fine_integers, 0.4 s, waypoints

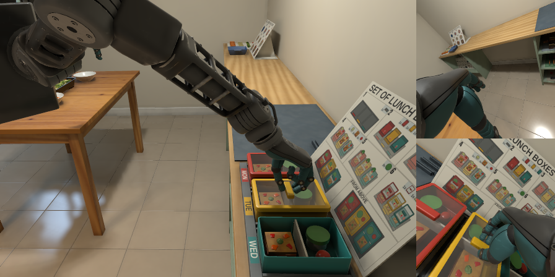R 359 -686 76, -1 -1 -100, 69 -73 0, 16, tips 14 31 124, 24 63 125, 7 62 125, -10 43 56. L 380 382 238, 0 0 -100, -100 0 0, 96, tips 15 12 123, 21 -106 124, 4 -106 125, -13 -107 122. Base. Camera -177 -972 495, 62 65 -44, 71 -70 -3
35924,-68642,7594,29126,11585,-161,1636,1449,3111,12449,2364,6251,12485,683,6243,12532,-1006,4280,5558,38025,38194,23769,22216,-22206,3,9600,1504,1197,12309,2111,-10565,12424,399,-10619,12530,-1255,-10689,12155,0,0,0

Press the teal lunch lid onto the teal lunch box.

37870,-66567,10308,29125,11589,-172,2279,1438,2811,12458,2363,6545,12493,684,6627,12559,-1006,3980,6158,38026,38183,23729,22216,-22205,4,9600,1502,1196,12309,2112,-10564,12424,399,-10617,12531,-1256,-10688,12155,8,-14,2
